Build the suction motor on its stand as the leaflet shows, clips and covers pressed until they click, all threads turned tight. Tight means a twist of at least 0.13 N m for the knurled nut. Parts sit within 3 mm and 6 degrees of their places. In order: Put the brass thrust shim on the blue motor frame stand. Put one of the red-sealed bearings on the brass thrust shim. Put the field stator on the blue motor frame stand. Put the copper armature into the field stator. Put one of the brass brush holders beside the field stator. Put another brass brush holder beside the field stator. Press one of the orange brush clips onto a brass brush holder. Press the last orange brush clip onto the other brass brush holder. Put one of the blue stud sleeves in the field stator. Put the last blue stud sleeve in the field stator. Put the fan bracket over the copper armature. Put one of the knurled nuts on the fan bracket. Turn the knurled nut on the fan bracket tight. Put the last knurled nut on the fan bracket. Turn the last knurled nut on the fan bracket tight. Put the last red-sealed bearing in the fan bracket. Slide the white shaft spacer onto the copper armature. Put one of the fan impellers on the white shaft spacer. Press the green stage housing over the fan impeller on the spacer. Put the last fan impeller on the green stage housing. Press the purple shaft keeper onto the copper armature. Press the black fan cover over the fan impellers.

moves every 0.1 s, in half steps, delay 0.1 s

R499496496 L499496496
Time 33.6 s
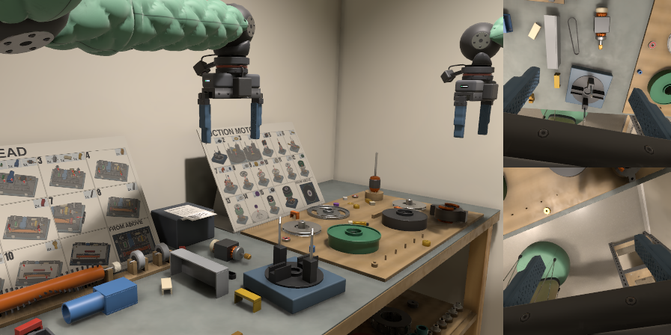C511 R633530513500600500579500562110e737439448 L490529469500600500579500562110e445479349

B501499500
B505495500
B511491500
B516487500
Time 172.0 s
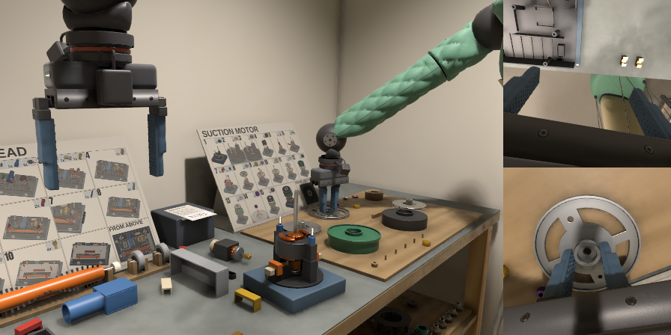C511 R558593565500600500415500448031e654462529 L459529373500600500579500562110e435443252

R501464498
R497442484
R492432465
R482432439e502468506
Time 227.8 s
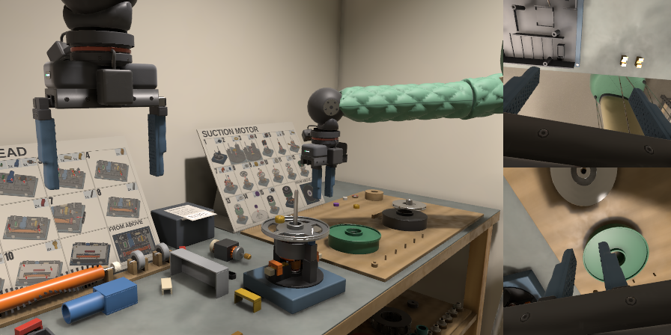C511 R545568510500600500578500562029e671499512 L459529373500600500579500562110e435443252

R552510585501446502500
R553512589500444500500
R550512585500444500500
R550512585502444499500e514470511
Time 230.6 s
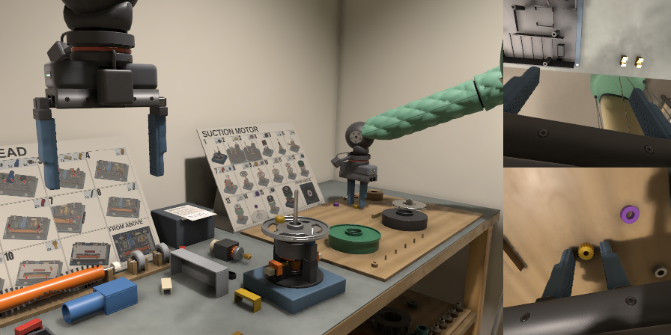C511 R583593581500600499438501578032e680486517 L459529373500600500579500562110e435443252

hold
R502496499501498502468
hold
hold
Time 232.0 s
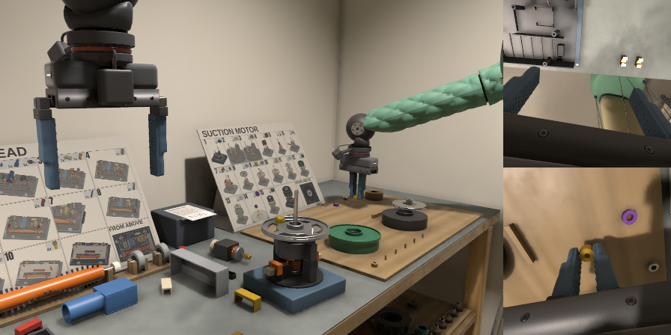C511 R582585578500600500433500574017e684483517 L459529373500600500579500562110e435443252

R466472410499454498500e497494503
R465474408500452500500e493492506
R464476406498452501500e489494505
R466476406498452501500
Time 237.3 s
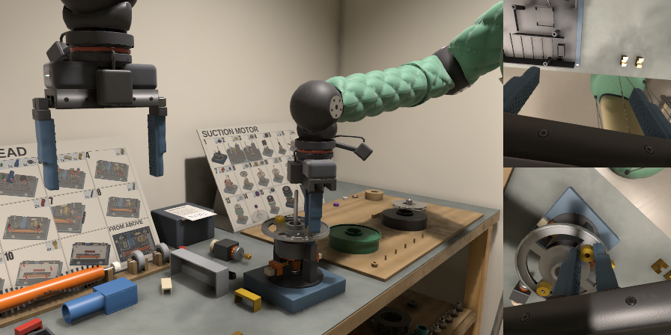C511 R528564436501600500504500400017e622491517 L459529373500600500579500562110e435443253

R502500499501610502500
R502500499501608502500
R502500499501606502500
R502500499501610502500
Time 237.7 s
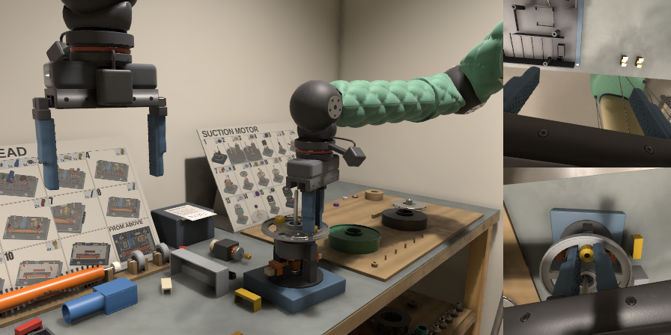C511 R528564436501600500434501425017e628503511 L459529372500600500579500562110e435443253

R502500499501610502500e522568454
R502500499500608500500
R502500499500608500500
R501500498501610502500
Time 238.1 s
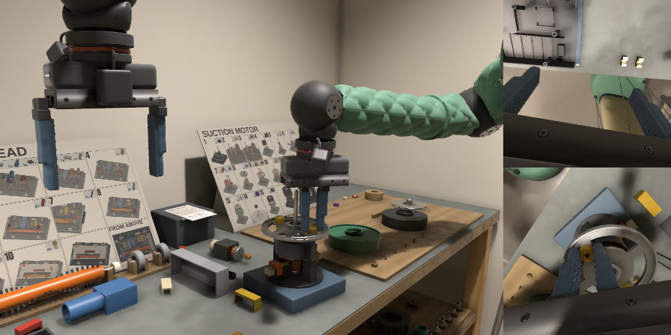C511 R528564436501600500400501492017e634516503 L459529372500600500579500562110e435443253

R502500499501608502500
R502500499501608502500
R502500499500610500500
R502500499500610500500
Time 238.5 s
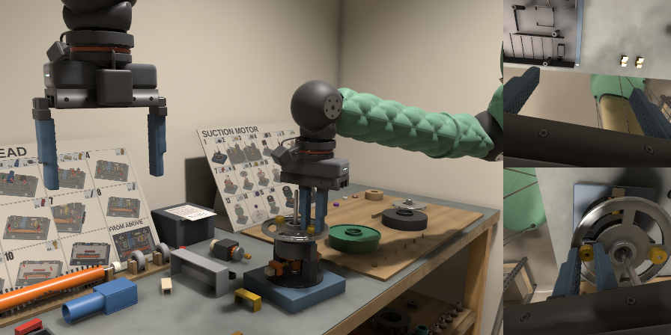C511 R528564436500600501424500565017e639528492 L459529373500600500579500562110e435443253

R502500499501606502500
R502500499501608502500
R502500499501608502500
R502500499501610502500
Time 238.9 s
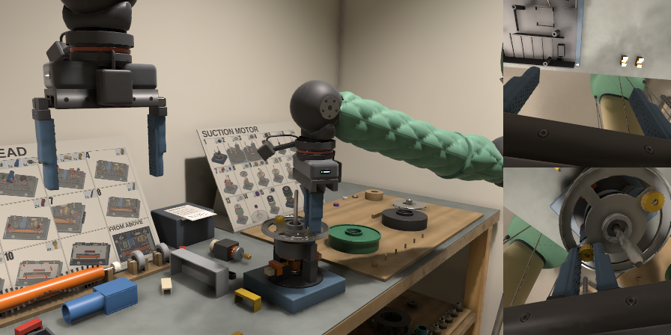C511 R528564436501600501492499600017e642541478 L459529372500600500579500562110e435443253

R502500499499606502500
R502500499501608502500
R502500499501608502500e492532438
R502500499501610502500e493510477
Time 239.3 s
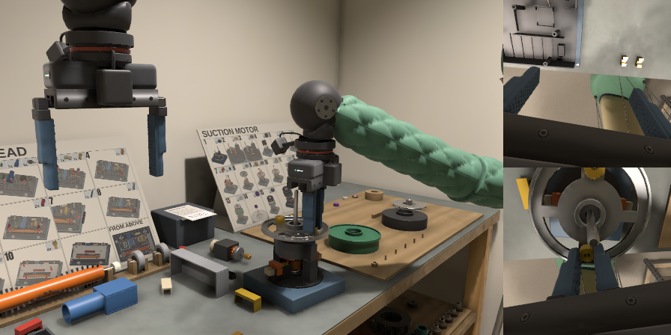C511 R528564436501600501564499577017e644553458 L459529372500600500579500562110e435443253

R502500499501608502500e493500498
R502500499501608502500e492500500
R502498499501610502500e492500500
R502498499501610502500e492500500
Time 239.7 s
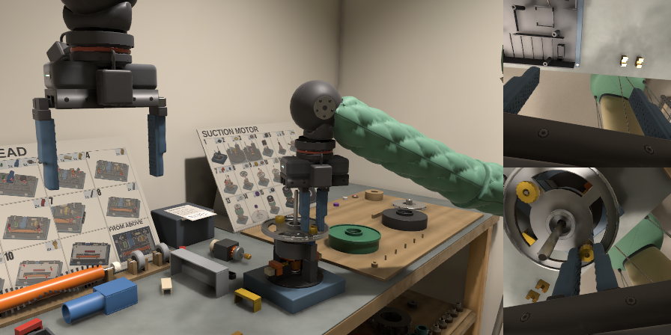C511 R528564436501600500600499510017e644555455 L459529373500600500579500562110e435443253

R502498499501602502510e492498502
R502498499501562502509e492498502
R502498499501524502500
hold
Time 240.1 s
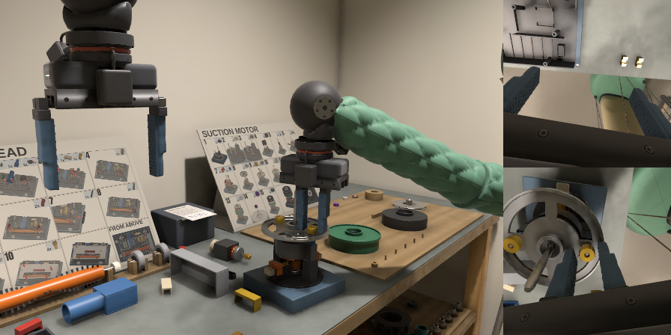C511 R527565436501600500584500446027e644555455 L459529373500600500579500562110e435443253

R502496499500498500500
R502486499500482500500e486480537
R502476499500462500500e482456582
R503478503500432500500e483438605
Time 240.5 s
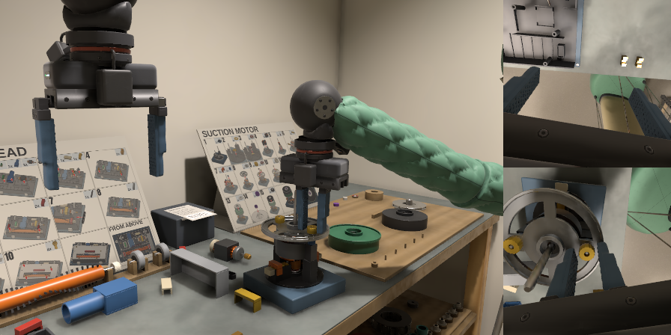C511 R527564436500600500586500448026e643553457 L459529372500600500579500562110e435443253

R505490503500402500500e484434603
R504496501500386500500e482432597
R504498499498382499500
R504496499498384499500
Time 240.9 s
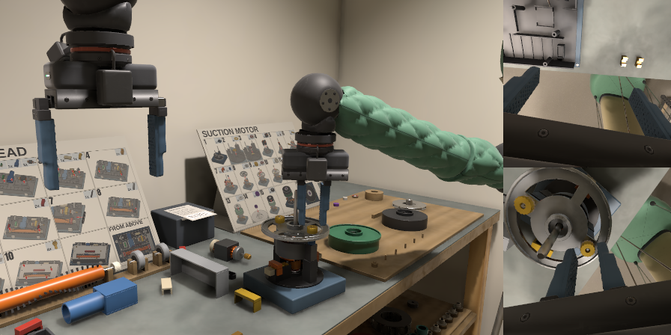C511 R527562436500600501600500508026e641540478 L459529373500600500579500562110e435443253

R502496499498384499500
R501498498498386501500e473430570
R502498499498384501500
R504496501499386498500
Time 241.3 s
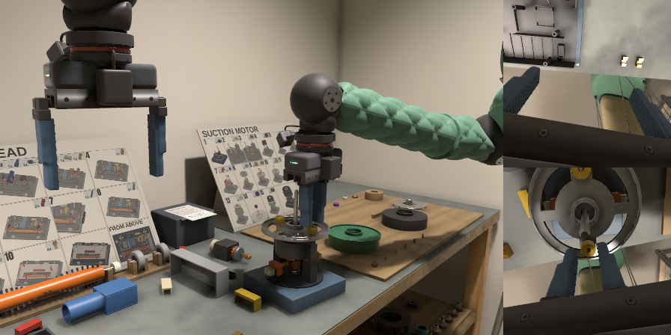C511 R527562436500600501561499580026e637527494 L459529372500600500579500562110e435443253

R504496501499388498500
R504498501498384499500
R502498499498386501500
R502496499500388500500
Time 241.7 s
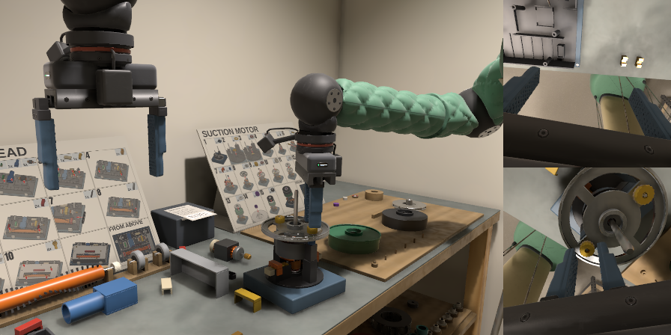C511 R527562436501600501481500598026e632513505 L459529373500600500579500562110e435443253

R502496499500384500500e466432539
R502496499498386499500
R502496499498386499500
R504498499500386500500
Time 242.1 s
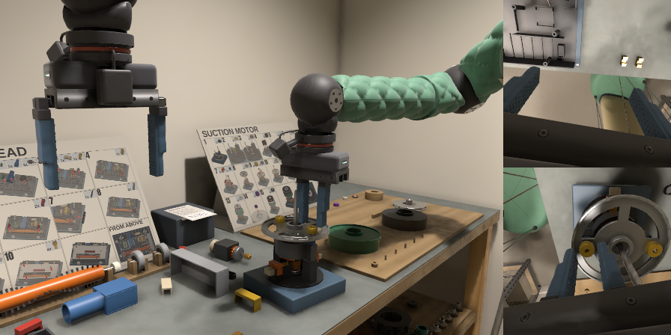C511 R527561436500600501415500552026e627499513 L459529373500600500579500562110e435443253

R504498499500384500500
R504496499500386500500
R502496501498384501500
R502496501498388499500e462434519
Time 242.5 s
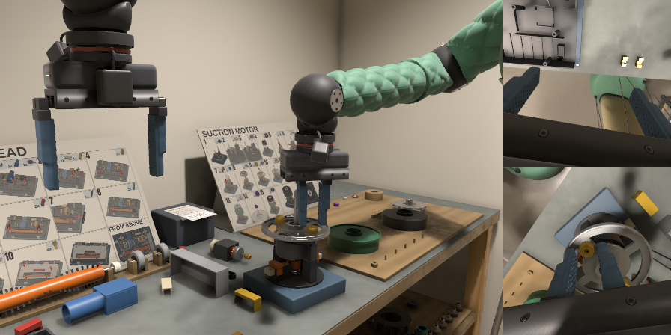C511 R527562436500600501404501472026e620487518 L459529373500600500579500562110e435443253

R502496499499386498500
R502496499500384500500
R504498499498386501500
R504498499498388501500
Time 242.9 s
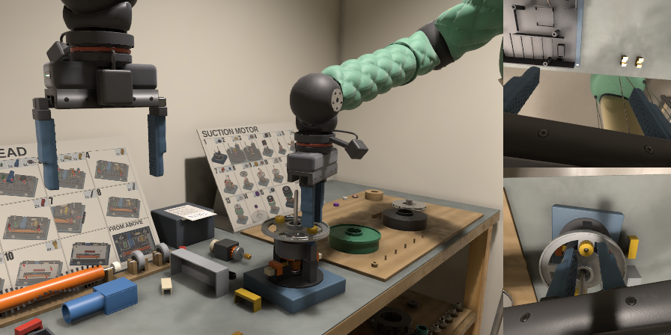C511 R527561436501600501457501410026e613474522 L459529373500600500579500562110e435443253

R504496499500392500500
R504496499500432500500
R502496501500474500500
hold
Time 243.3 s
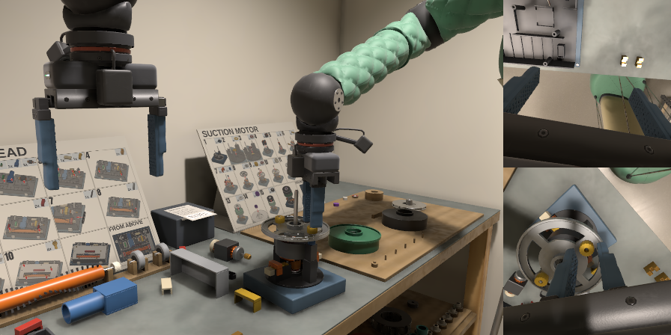C511 R527561436500600501525501403026e607463523 L459529373500600500579500562110e435443253

hold
R504508499
R504516499
R504516499
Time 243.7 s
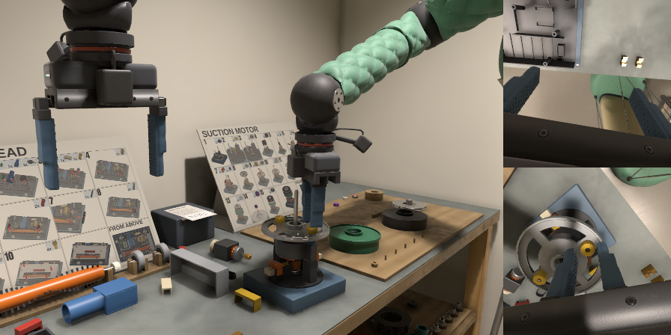C511 R527562436500600501527500404026e607463523 L459529373500600500579500562110e435443253

R504508499
R504502499
hold
R502498499500500500474
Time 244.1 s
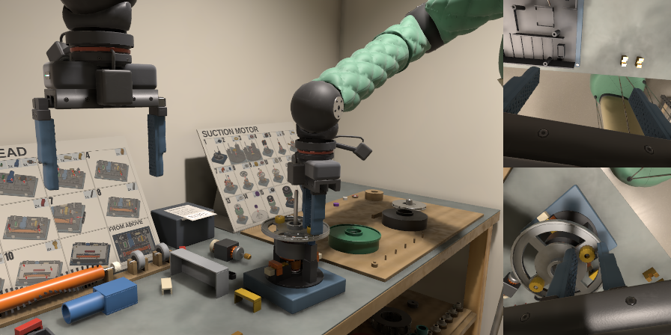C511 R528565436500600500526500404026e607465523 L459529373500600500579500562110e435443253

hold
hold
hold
R504498499500508500500
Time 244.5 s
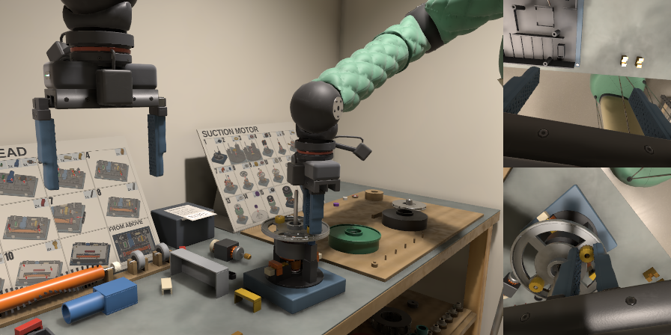C511 R528565436501600500526500404017e607465523 L459529373500600500579500562110e435443253

R504498499500546500500
R504498499500588500500
R504498499501610502500
R504498499501614502500
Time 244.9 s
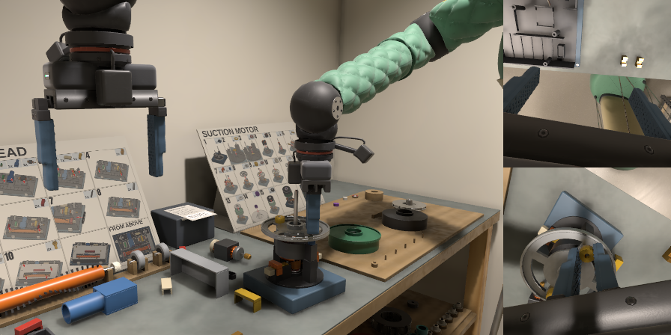C511 R528565436501600500484500401017e610470522 L459529373500600500579500562110e435443253

R504498499500614500500
R504498499500614500500
R502498499500616500500
R502498499500616500500
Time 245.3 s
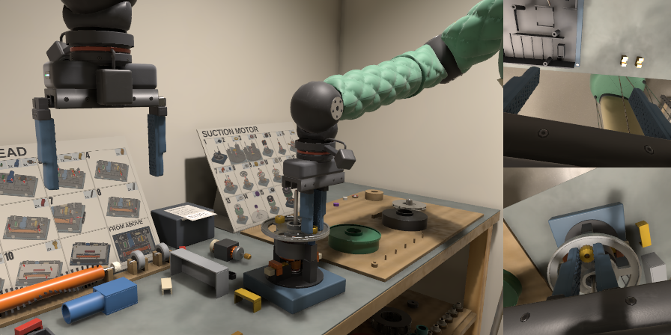C511 R528565436500600500416501446017e618483519 L459529373500600500579500562110e435443252

R504498499500614500500e524556476
R504498499501616502500
R504498499501616502500
R504498499500616500500
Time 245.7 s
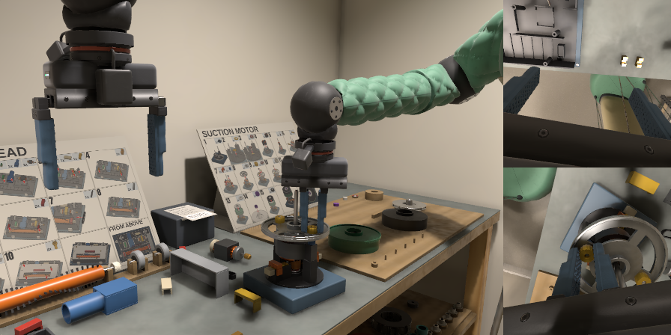C511 R528565436500600500403500526017e625495515 L459529373500600500579500562110e435443253

R502498499500616500500
R502498499500614500500
R502498499500614500500e518560461
R502498499501616502500
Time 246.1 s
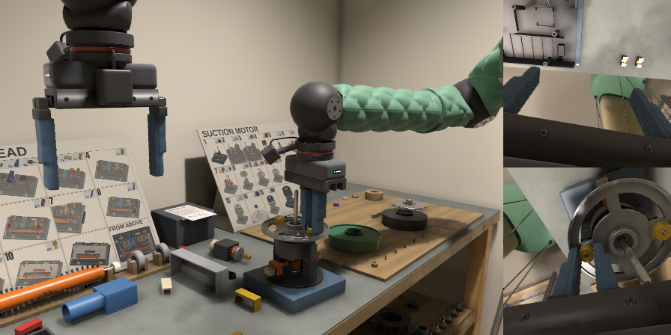C511 R528565436501600500454500589017e631509507 L459529372500600500579500562110e435443253

R502498499501618502500
R502498499500616500500
R502498499500614500500
R502498499501616502500e514562440
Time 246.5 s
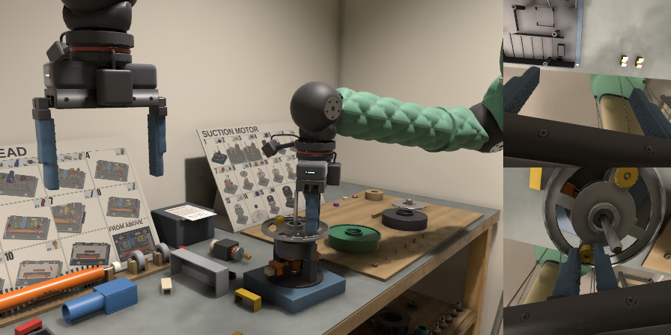C511 R528565436501600500536500593017e637523498 L459529373500600500579500562110e435443253

R502498499501614502500
R502496499501614502500
R502496499501616502500
R502496499500616500500e505564415
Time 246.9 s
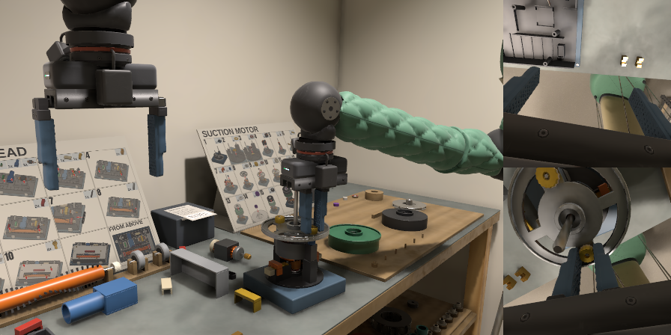C511 R528565436501600500593499536017e641536484 L459529372500600500579500562110e435443253

R502496499501614502500
R502498499501610502510
R504498499500568500509e494534443
R504498499500526500500
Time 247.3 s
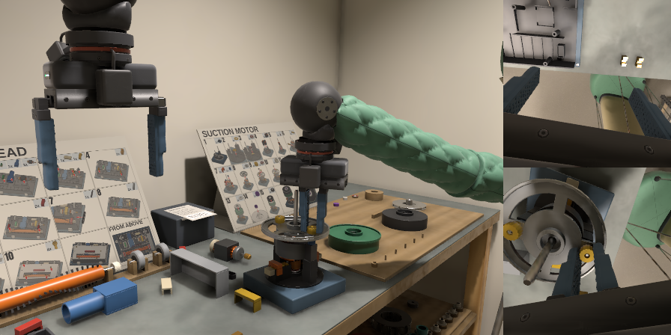C511 R528565436500600500591500460017e644549465 L459529372500600500579500562110e435443253

R502498499
R502496499501496502500
R501484498500482500500e485472548
R501474498500466500500e477440594
